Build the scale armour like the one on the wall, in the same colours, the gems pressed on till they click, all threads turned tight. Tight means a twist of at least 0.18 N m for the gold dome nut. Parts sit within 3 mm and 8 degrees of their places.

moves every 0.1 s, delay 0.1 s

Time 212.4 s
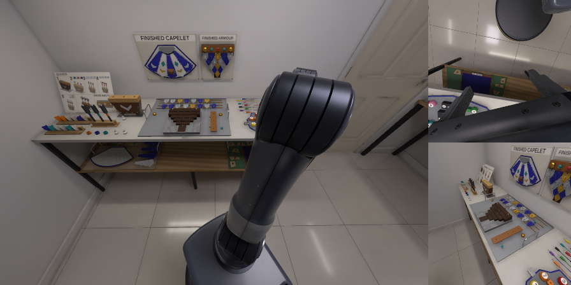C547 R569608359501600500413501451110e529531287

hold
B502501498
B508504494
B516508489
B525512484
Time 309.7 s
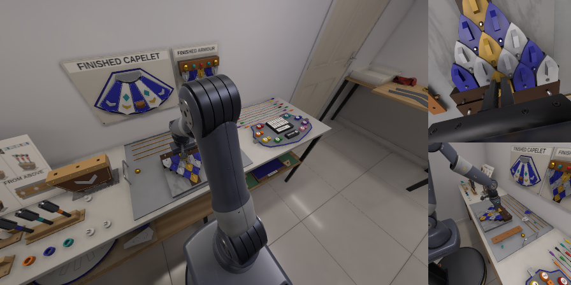C547 R460653365492599514413500452008e499539305

hold
hold
R501498500
R500491504
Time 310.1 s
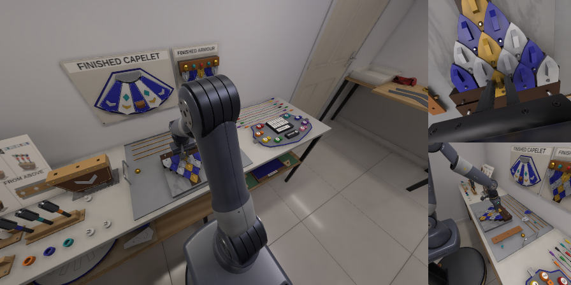C547 R460654365493599514413500452021e498539305

R500485512
R498488529
R496496545
R496503553
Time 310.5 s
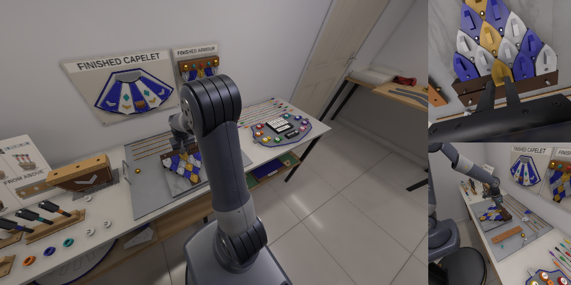C547 R460649372493599514413500451021e499540307

R496506554499500500500
R495508554
R496509554
R496510553
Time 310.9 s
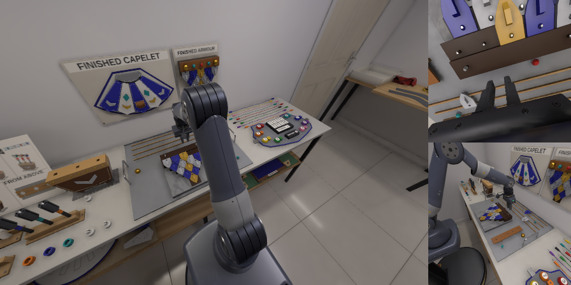C547 R457651395493599512413500452021e494551323

R496510552
R495509553500500500500
R496509552
R496508543
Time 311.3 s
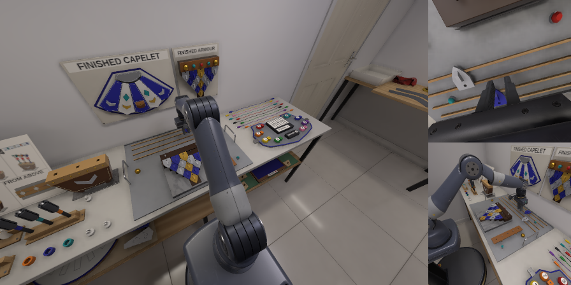C547 R455656418493599512413500452021e491569339

R497504531
R499501517
hold
R500498500
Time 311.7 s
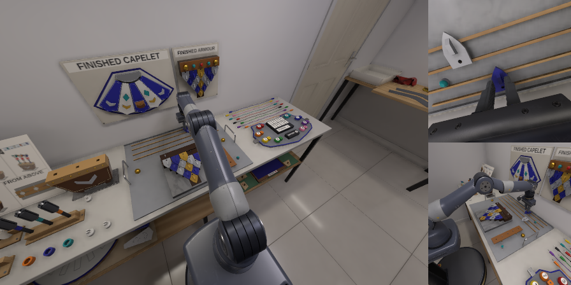C547 R453659432493599512412500452021e489586348

hold
R500500499
R500504499
R500508499
